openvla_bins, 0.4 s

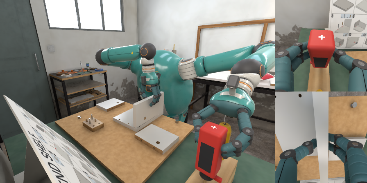R 58 51 693, 6 96 28, 75 14 -65, 12, tips 0 -13 144, 12 16 146, -12 15 146. L 156 107 305, -61 69 -39, -69 -21 69, 36, tips 0 26 144, 12 -27 146, -12 -27 146. Base. Camera 391, -3 -95 -32

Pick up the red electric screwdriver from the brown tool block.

128 134 130 128 128 128 0 128 128 128 128 128 128 128 128 128 127 100 118 128 128 128 42 128 128 128 128 128 128 128 128 128 128 128 128
